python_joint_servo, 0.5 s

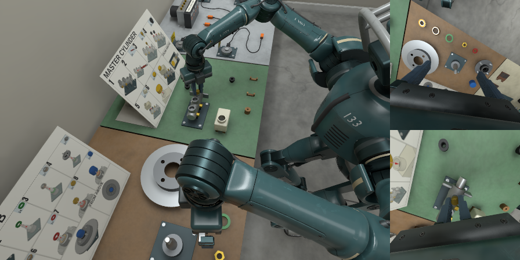R joints 118 33 -120 78 -64 82 102, 542 -221 902, 0 0 -100, -91 -42 0, 17. L joints 139 34 -124 60 -54 107 -160, 507 306 1110, 0 0 -100, 0 100 0, 110. Torso joints 252. Base. Camera 501 428 1593, 6 -55 -83, -100 -2 -6
right.servo_j([2.054, 0.582, -2.099, 1.357, -1.120, 1.431, 1.776])
right.gripper.move(0.017)
left.servo_j([2.423, 0.587, -2.168, 1.056, -0.949, 1.862, -2.793])
left.gripper.move(0.110)
torso.move(0.252)
base.move(0.000, 0.000, 0.000)

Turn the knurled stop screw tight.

right.servo_j([2.118, 0.545, -2.218, 1.362, -1.039, 1.368, 2.818])
right.gripper.move(0.011)
left.servo_j([2.422, 0.587, -2.168, 1.055, -0.949, 1.861, -2.794])
